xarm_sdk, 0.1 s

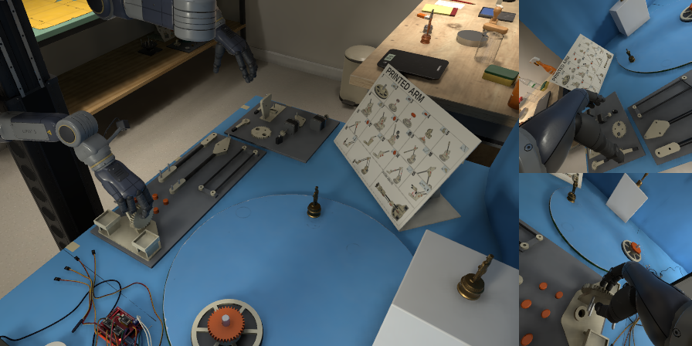R 327 -74 95, 0 0 -100, 100 -4 0, 31, tips 15 24 124, 24 70 125, 6 70 125, -10 40 66, -21 39 59. L 317 393 252, 0 0 -100, -100 0 0, 96, tips 15 12 123, 21 -106 124, 4 -106 125, -13 -107 122, -28 -104 102. Base. Camera 951 -543 816, -38 66 -65, 87 50 -1
right.set_servo_cartesian([326.7, -74.5, 95.4, -179.8, 0.0, 87.9])
right.set_gripper_position(272)
right.move_thumb(15.3, 23.9, 124.3)
right.move_index(24.0, 69.6, 125.3)
right.move_middle(6.2, 69.5, 125.4)
right.move_ring(-9.7, 40.1, 66.0)
right.move_little(-21.4, 39.4, 59.5)
left.set_servo_cartesian([316.7, 393.4, 251.5, -179.9, 0.1, -90.0])
left.set_gripper_position(850)
left.move_thumb(15.0, 12.0, 123.1)
left.move_index(21.1, -105.7, 124.2)
left.move_middle(4.0, -106.2, 125.3)
left.move_ring(-12.6, -106.9, 121.5)
left.move_little(-28.1, -104.4, 102.2)
base.move(0.0, 0.0, 0.0)

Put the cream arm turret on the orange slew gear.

right.set_servo_cartesian([326.8, -74.7, 95.6, -179.8, 0.0, 87.8])
right.set_gripper_position(224)
right.move_thumb(15.3, 28.9, 124.3)
right.move_index(24.0, 64.6, 125.3)
right.move_middle(6.2, 64.5, 125.5)
right.move_ring(-9.7, 40.1, 66.1)
right.move_little(-21.3, 39.4, 59.6)
left.set_servo_cartesian([316.6, 393.2, 251.6, -179.9, 0.2, -90.0])
base.move(-0.1, 0.1, 0.0)
